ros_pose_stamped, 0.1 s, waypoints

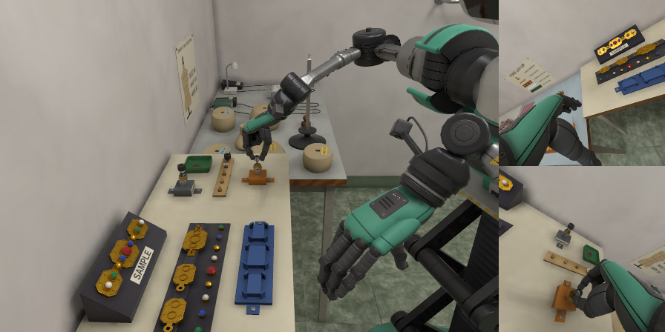R 462 -398 899, -1 0 -100, 84 -55 -1, 3, tips 15 35 124, 16 61 125, 6 45 62, -10 43 56, -22 42 51. L 457 180 993, 0 0 -100, -100 0 0, 96, tips 15 12 123, 21 -106 124, 4 -106 125, -12 -107 122, -28 -104 102. Base. Camera 696 551 1388, -19 -86 -47, -97 24 -5
right_pose: {position: {x: 0.4621, y: -0.3978, z: 0.8992}, orientation: {x: -0.880, y: -0.475, z: 0.002, w: 0.002}}
right_gripper: {position: 0.0033}
right_thumb: {thumb_x: 0.0150, thumb_y: 0.0347, thumb_z: 0.1242}
right_index: {index_x: 0.0160, index_y: 0.0607, index_z: 0.1254}
right_middle: {middle_x: 0.0064, middle_y: 0.0451, middle_z: 0.0622}
right_ring: {ring_x: -0.0104, ring_y: 0.0434, ring_z: 0.0556}
right_little: {little_x: -0.0219, little_y: 0.0419, little_z: 0.0509}
left_pose: {position: {x: 0.4571, y: 0.1801, z: 0.9925}, orientation: {x: 0.707, y: -0.707, z: 0.000, w: 0.000}}
left_gripper: {position: 0.0960}
left_thumb: {thumb_x: 0.0151, thumb_y: 0.0120, thumb_z: 0.1231}
left_index: {index_x: 0.0211, index_y: -0.1057, index_z: 0.1242}
left_middle: {middle_x: 0.0040, middle_y: -0.1062, middle_z: 0.1253}
left_ring: {ring_x: -0.0125, ring_y: -0.1069, ring_z: 0.1215}
left_little: {little_x: -0.0281, little_y: -0.1044, little_z: 0.1022}
base: {forward: 0.0000, left: 0.0000, turn_left: 0.000}

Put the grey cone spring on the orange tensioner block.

right_pose: {position: {x: 0.4625, y: -0.3983, z: 0.8882}, orientation: {x: -0.880, y: -0.475, z: 0.002, w: 0.002}}
right_gripper: {position: 0.0000}
right_thumb: {thumb_x: 0.0170, thumb_y: 0.0447, thumb_z: 0.1212}
right_index: {index_x: 0.0175, index_y: 0.0513, index_z: 0.1223}
right_middle: {middle_x: 0.0064, middle_y: 0.0452, middle_z: 0.0621}
right_ring: {ring_x: -0.0107, ring_y: 0.0437, ring_z: 0.0553}
right_little: {little_x: -0.0212, little_y: 0.0409, little_z: 0.0516}
left_pose: {position: {x: 0.4573, y: 0.1801, z: 0.9926}, orientation: {x: 0.707, y: -0.707, z: 0.000, w: 0.000}}
base: {forward: -0.0001, left: -0.0001, turn_left: 0.000}
